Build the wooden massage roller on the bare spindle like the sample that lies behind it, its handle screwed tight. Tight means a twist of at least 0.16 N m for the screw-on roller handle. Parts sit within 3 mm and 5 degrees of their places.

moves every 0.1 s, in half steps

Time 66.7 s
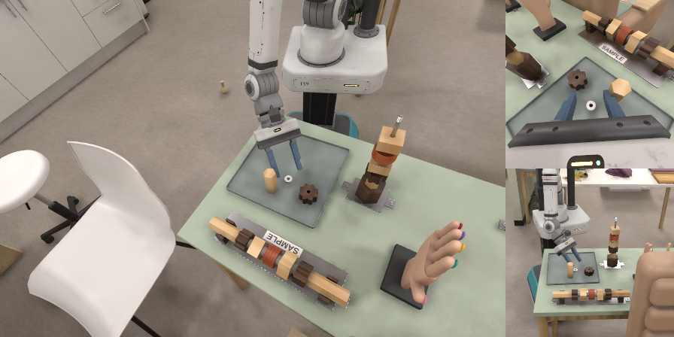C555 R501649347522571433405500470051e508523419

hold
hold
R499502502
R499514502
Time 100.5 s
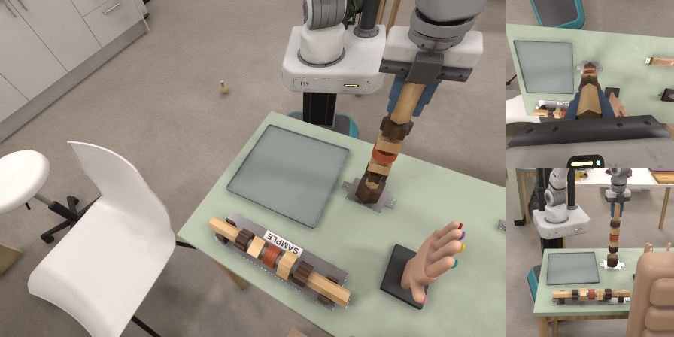C555 R551589335500600499588500452029e542514427

R501500503503624499500
R499500502503622499500
R500500500503622499500
R500500500501622498500
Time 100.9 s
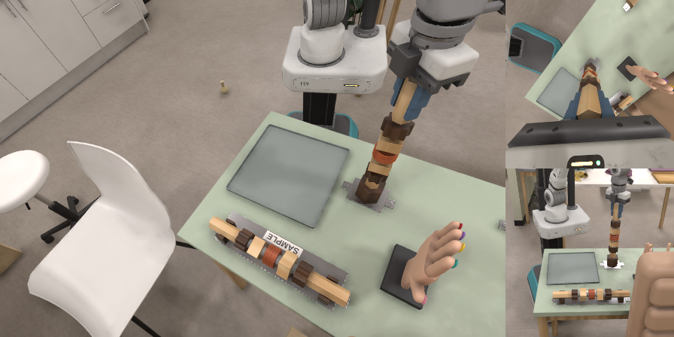C555 R551589335500600499517499401029e542514427

R501500503501624498500
R501500503501624498500
R500500500501622498500
R500500500501614498500
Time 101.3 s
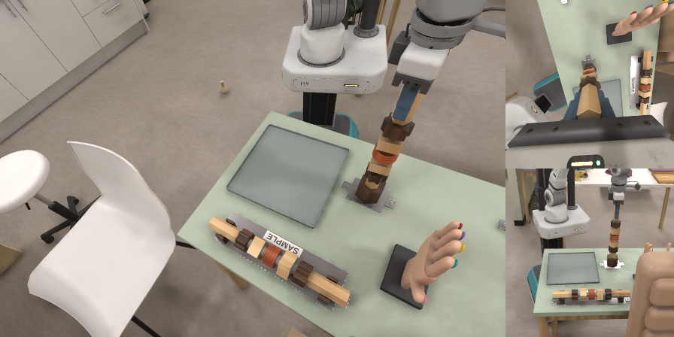C555 R551589336500600499433499426029e542514427

R500500500501600498500
R502500501500562500500
hold
hold
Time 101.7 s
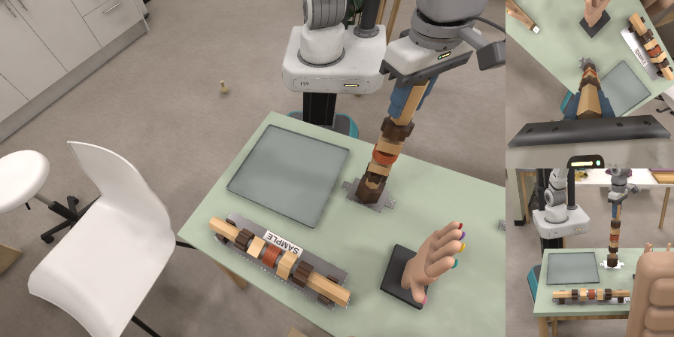C555 R551589335500600499407499464029e542514427

hold
R500500500501500498513
hold
hold
hold
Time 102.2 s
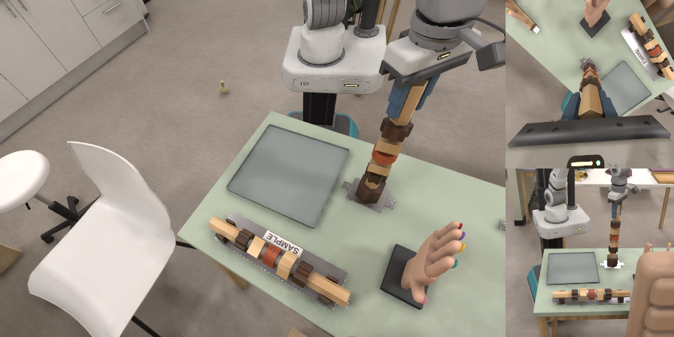C555 R551589335500600500407500464040e542514427

hold
hold
R500498500500478500500
R500498500500438500500
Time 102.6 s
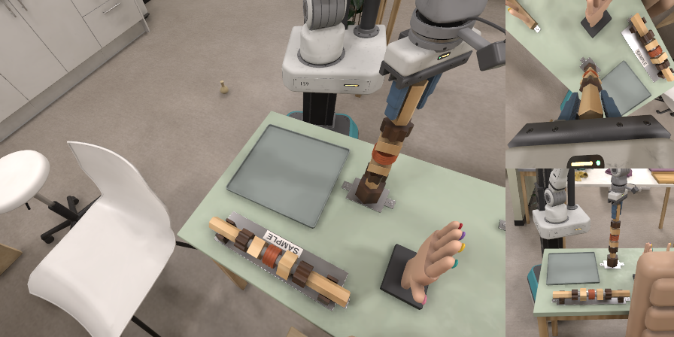C555 R551589335500600500411500454042e542514426

R499500502500404500500
R499500502500386500500
R500500500500380500500
R500500500500378500500
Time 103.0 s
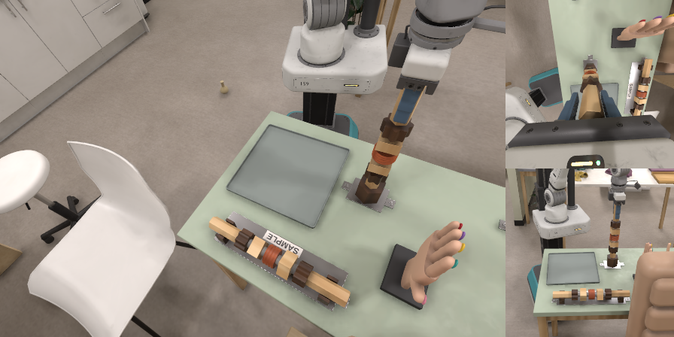C555 R551589336500600500464500407042e542514426

R500500500500378500500
R500498500500378500500
R500498500500378500500
R500500500500378500500
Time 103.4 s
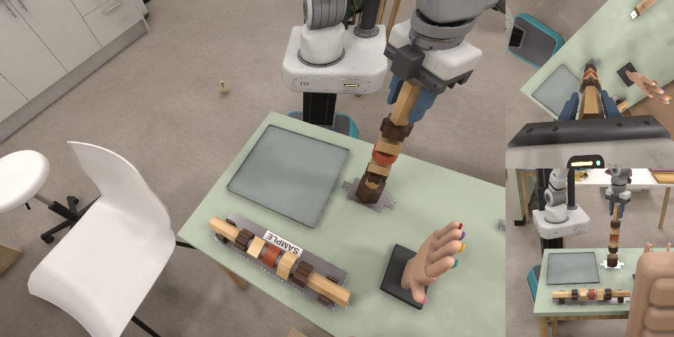C555 R551589336500600500550500413042e542514426

R500500500500378500500
R500500500500376500500
R500500500500376500500
R500500500500378500500
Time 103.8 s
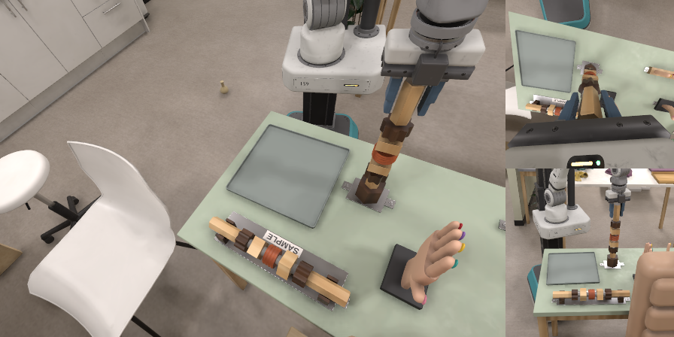C555 R551589335500600500599500485042e542514426

R500500500500378500500
R500500500500378500500
R500500500500378500500
R499498502500378500500
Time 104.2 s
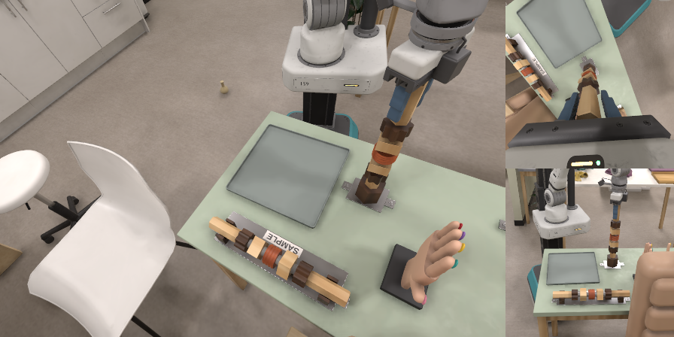C555 R551589335500600500574500568042e542514426

R499498502500378500500
R500500500500378500500
R500500500500376500500
R500500500500376500500
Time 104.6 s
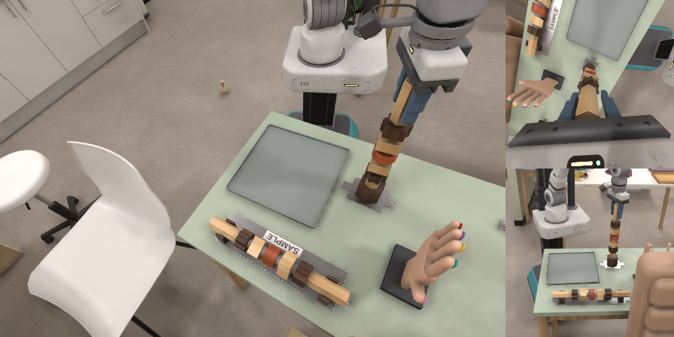C555 R551589336500600500493500600042e542514426

R500498500500382500500
R500500500500390500500
R500500500500418500500
R500500500500460500500
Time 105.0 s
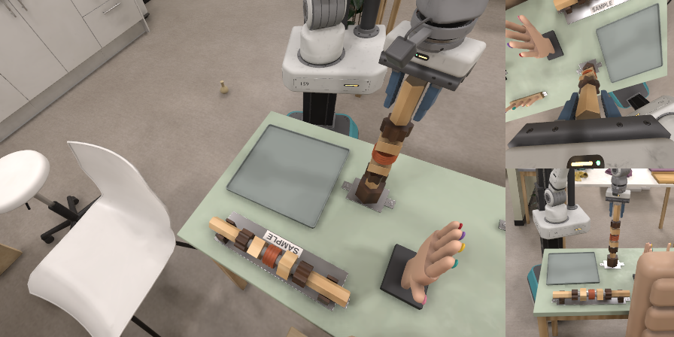C555 R551589336500600500426500567042e542514426

hold
hold
hold
R499498502500500500460
R500498500500500500460
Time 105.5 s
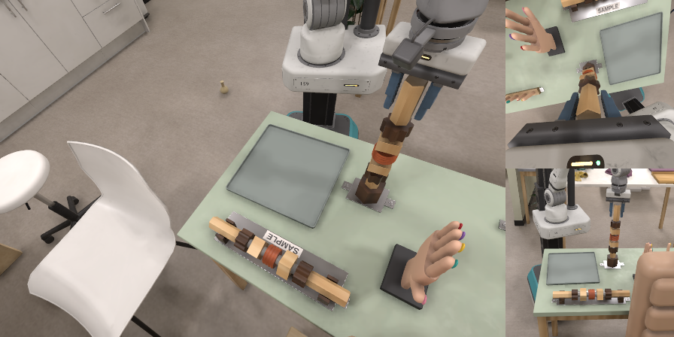C555 R551589336500600500423500563037e542514426

R500500500500500500460
hold
hold
R499500502500500500500
R500500500500522500500
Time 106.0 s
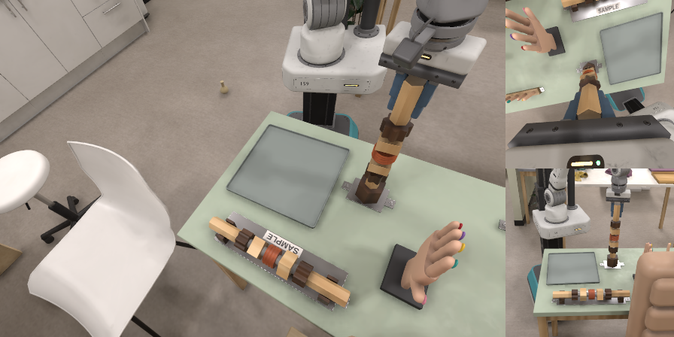C555 R551589336500600500423500563029e542514426

R500500500500562500500
R500500500500596500500
R499500502500614500500
R499502502500620500500
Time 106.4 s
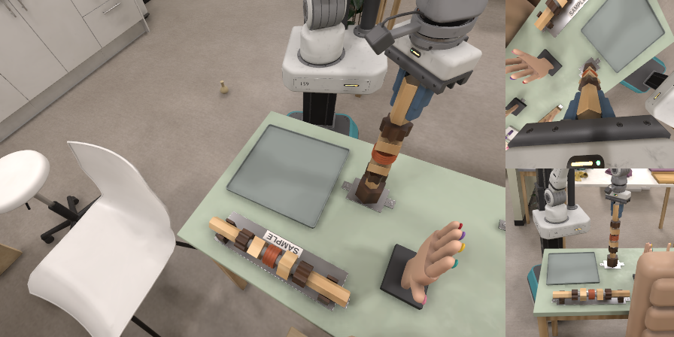C555 R551589335500600500473500596029e542514427

R500502500502622501500
R500502500502622501500
R499502502502624501500
R499502502502624501500
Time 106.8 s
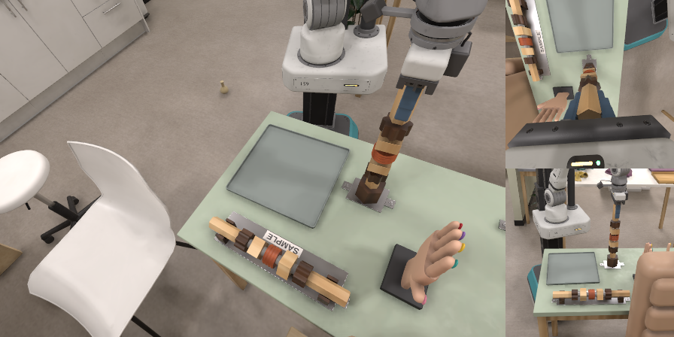C555 R551589335500600499558500581029e542514427

R499502502502622501500
R499502502502622501500
R499502504502622501500
R499502502503622499500
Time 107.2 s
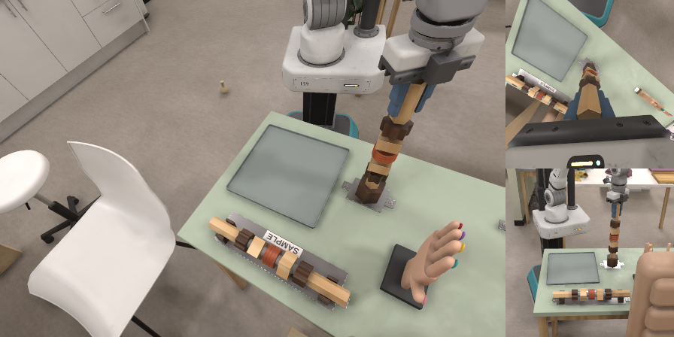C555 R551589335500600499600500505029e542514427

R499502502503622499500
R501502503503624499500
R501502503503624499500
R501502503503622499500
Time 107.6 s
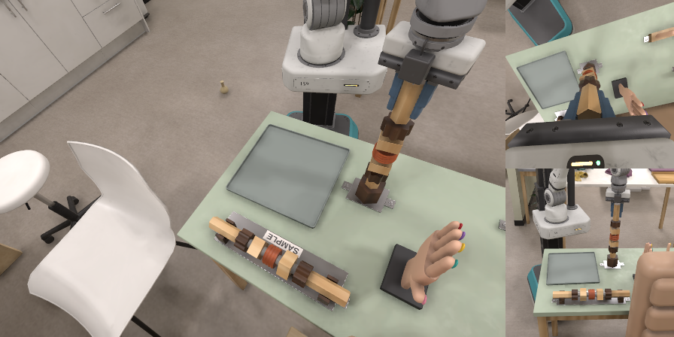C555 R551589335500600499566499425029e542514427

R501502503503622499500
R501502503503622499500
R502502501501624498500
R502502501501624498500
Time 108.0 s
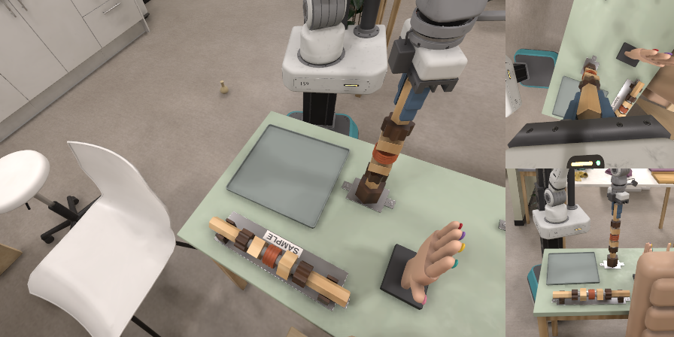C555 R551589336499600499483499401029e542514427

R500502500501622498500
R500502500501618498500
R500502500501610498500
R502502501501582498500
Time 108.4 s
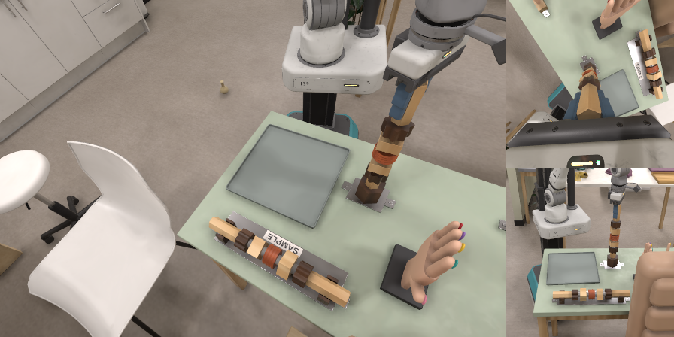C555 R551589336500600500414500448029e542514427

R502502501500542500500
hold
hold
hold
R500502500501498498513
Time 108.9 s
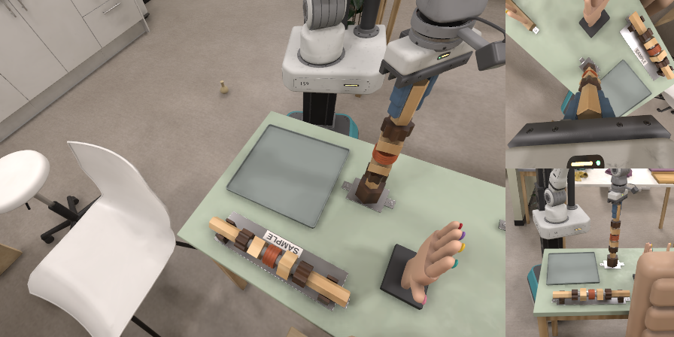C555 R551589336500600500406499465029e542514427

hold
hold
hold
hold
hold
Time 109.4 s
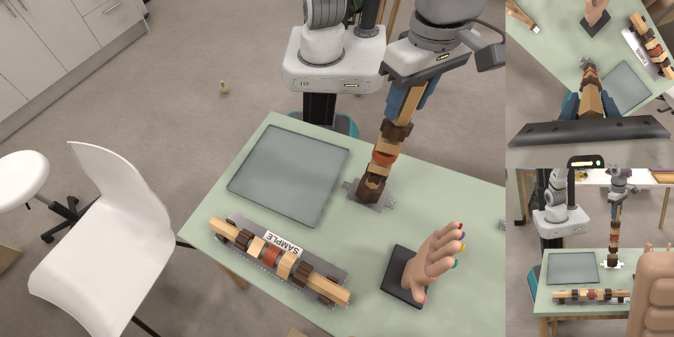C555 R551590336500600500406500465042e542514427

R500498500500478500500
R500498500500438500500
R500500500500404500500
R500500500500386500500
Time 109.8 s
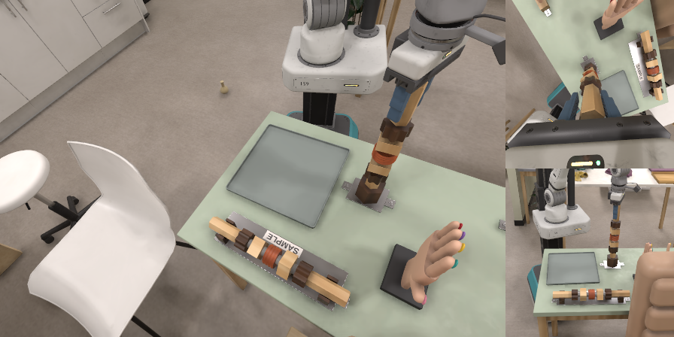C555 R551589336500600500427500431042e542514426

R500500500500380500500
R500498500500378500500
R500498500500378500500
R500500500500378500500
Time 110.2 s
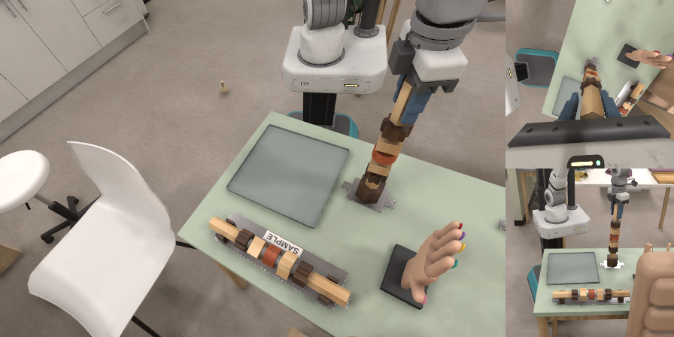C555 R551589336500600500507500400042e542514426

R500500500500378500500
R500500500500376500500
R500500500500376500500
R500500500500378500500
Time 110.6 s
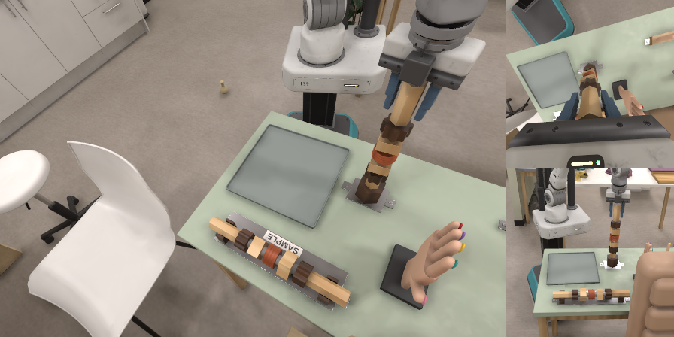C555 R551589335500600500583500444042e542514426

R500500500500378500500
R500500500500378500500
R499498502500378500500
R499498502500378500500
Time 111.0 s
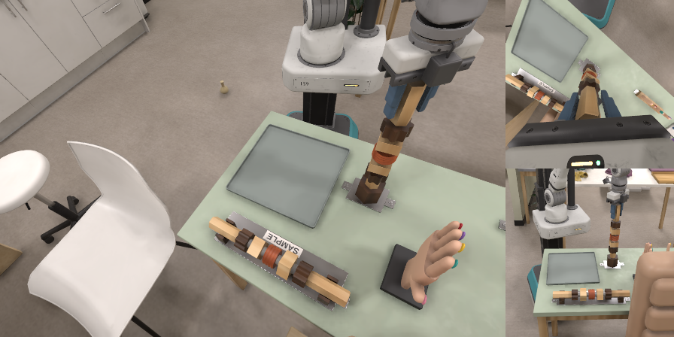C555 R551589336500600500596500529042e542514426

R500500500500378500500
R500500500500378500500
R500500500500376500500
R500500500500376500500
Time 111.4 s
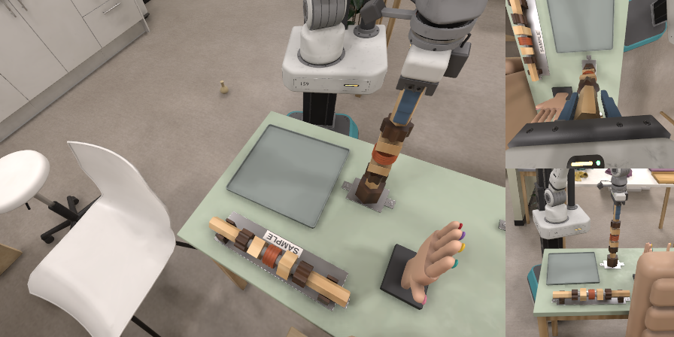C555 R551589336500600500537500593042e542514426

R500500500500378500500
R500500500500378500500
R500498500500382500500
R500498500500390500500
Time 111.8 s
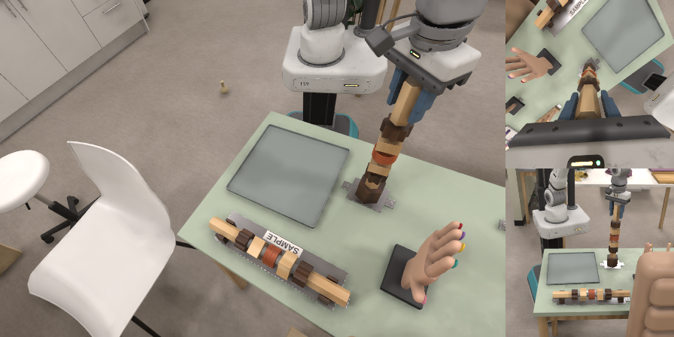C555 R551589336500600500443500582042e542514426

R500500500500418500500
R500500500500460500500
hold
hold
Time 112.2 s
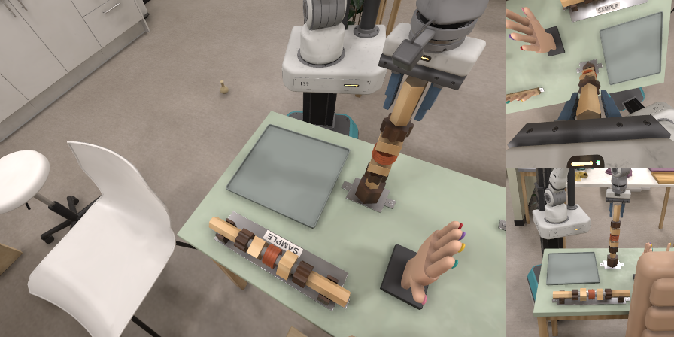C555 R551589335500600500423500563042e542514426

R499500502498500499460
R499500502498500499460
R500498500500500500460
hold
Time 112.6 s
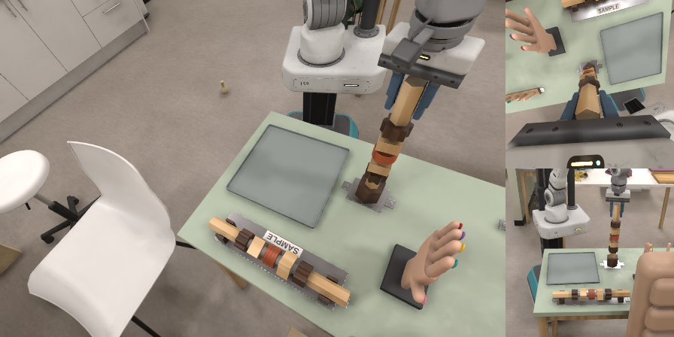C555 R551589336500600500423500563032e542514426

R500500500500500500468
hold
R500500500500508500500
R500500500500542500500
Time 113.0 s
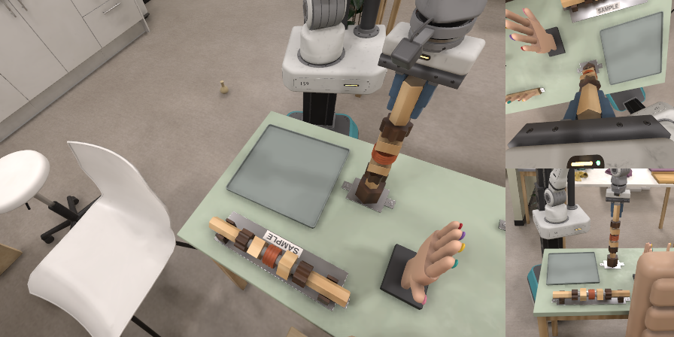C555 R551589336500600500424500565029e542514426

R500500500500580500500
R499500502500606500500
R500500500500618500500
R500502500502622501500
